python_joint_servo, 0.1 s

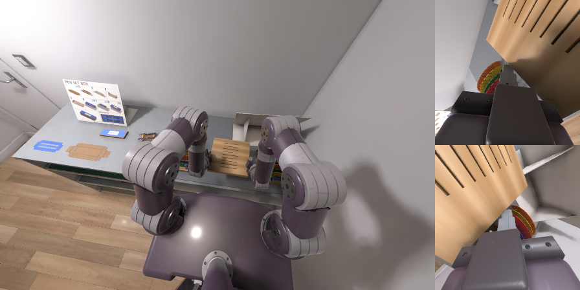R joints -15 30 57 111 9 -69 -66, 419 -129 133, 78 5 -62, 61 -31 73, 0. L joints -15 25 61 108 10 -63 -67, 423 126 133, 76 -5 -65, -63 -30 -72, 0. Torso joints 886. Base. Camera 12 10 869, 54 8 -84, 15 -99 0
right.servo_j([-0.255, 0.518, 0.998, 1.936, 0.157, -1.204, -1.153])
right.gripper.move(0.000)
left.servo_j([-0.264, 0.438, 1.061, 1.878, 0.168, -1.101, -1.175])
left.gripper.move(0.000)
torso.move(0.886)
base.move(0.000, 0.000, 0.000)

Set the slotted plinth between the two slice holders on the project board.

right.servo_j([-0.263, 0.624, 1.027, 1.831, 0.129, -1.246, -1.132])
left.servo_j([-0.260, 0.544, 1.094, 1.777, 0.127, -1.147, -1.153])
